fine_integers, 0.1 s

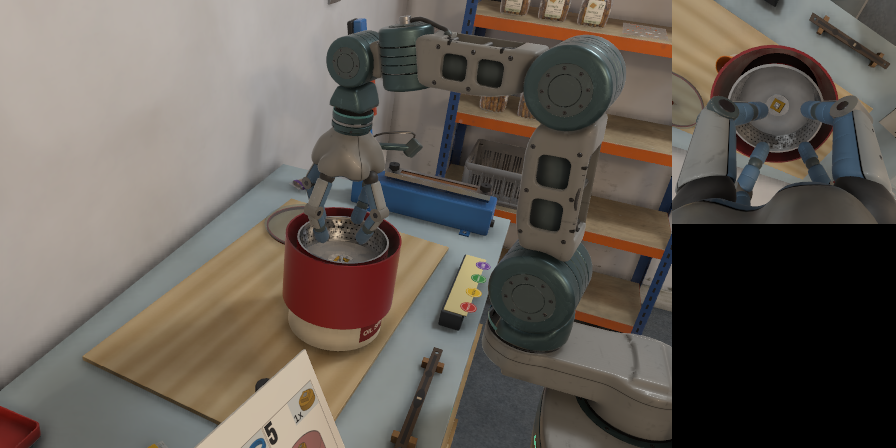R 534 -55 219, 1 0 -100, 33 94 0, 65, tips 0 -41 158, 43 0 158, 0 43 158, -44 0 158. Base. Camera 272 756 695, 28 -83 -49, -93 -36 9
53401,-5528,21884,5267,30919,51,6540,0,-4111,15755,4277,0,15764,0,4329,15783,-4350,0,15776,0,0,0

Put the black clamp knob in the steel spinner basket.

53859,-113,22836,2823,31258,59,4050,0,-2773,15306,2228,0,15065,0,2278,15083,-2297,0,15076,5,0,-2
